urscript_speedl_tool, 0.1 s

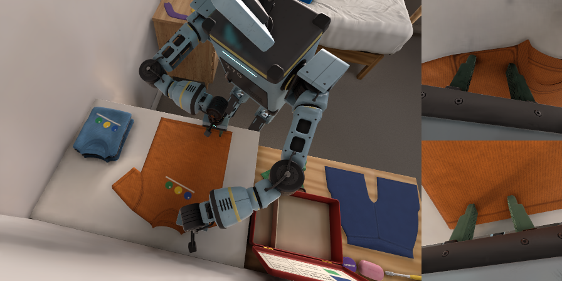R 60 901 484, 0 100 0, -98 0 21, 49. L -25 901 71, -1 100 -2, -98 0 21, 49. Base. Camera 915, 4 90 44, 100 -5 0

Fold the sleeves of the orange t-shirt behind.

speedl(in_tool([0.000, 0.000, 0.000, 0.00, 0.00, 0.00]), a=5) # right
rq_move(141) # right
speedl(in_tool([0.000, 0.000, 0.000, 0.00, 0.00, 0.00]), a=5) # left
rq_move(141) # left
set_base([0.000, 0.000, 0.00])
